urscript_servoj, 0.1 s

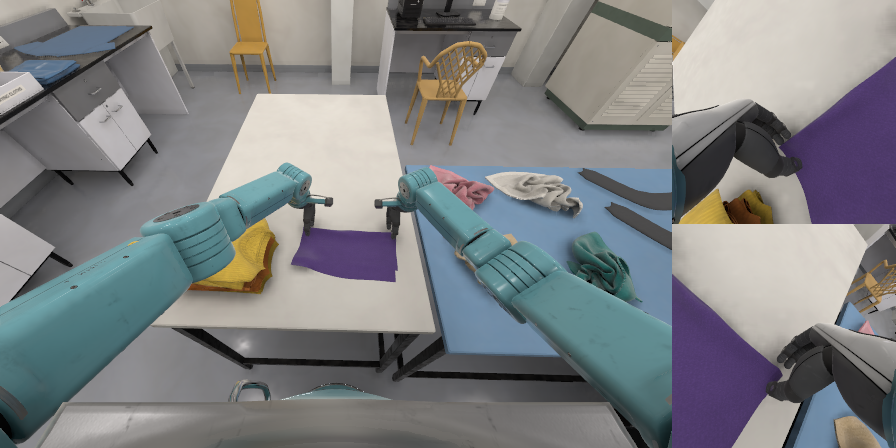R joints 50 10 -41 48 27 -68 26, 572 -172 834, -33 2 -94, 94 -3 -33, 34, tips 15 22 124, 21 71 125, 4 72 125. L joints 65 -2 -76 25 55 -55 30, 583 84 835, -33 2 -94, -94 4 33, 34, tips 15 -22 125, 21 -72 126, 4 -72 125. Torso joints 397. Base. Head 0 52. Camera 116 0 1447, 62 0 -79, 0 -100 0
servoj([0.8749, 0.1705, -0.7158, 0.8405, 0.4721, -1.1858, 0.4490]) # right
rq_move(164) # right
set_thumb([0.015, 0.022, 0.124]) # right
set_index([0.021, 0.071, 0.125]) # right
set_middle([0.004, 0.072, 0.125]) # right
servoj([1.1368, -0.0409, -1.3284, 0.4393, 0.9531, -0.9588, 0.5319]) # left
rq_move(164) # left
set_thumb([0.015, -0.022, 0.125]) # left
set_index([0.021, -0.072, 0.126]) # left
set_middle([0.004, -0.072, 0.125]) # left
set_torso([0.397])
set_base([0.000, 0.000, 0.0000])
set_head([0.0002, 0.9062])

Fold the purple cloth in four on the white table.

servoj([0.8309, 0.2285, -0.7148, 1.0344, 0.4390, -1.2586, 0.5162]) # right
rq_move(163) # right
set_thumb([0.015, 0.021, 0.125]) # right
set_middle([0.005, 0.072, 0.126]) # right
servoj([1.1362, 0.1173, -1.3757, 0.7824, 0.8822, -1.0316, 0.7376]) # left
rq_move(163) # left
set_thumb([0.015, -0.023, 0.125]) # left
set_base([0.000, 0.000, 0.0001])
set_head([-0.0015, 0.9064])
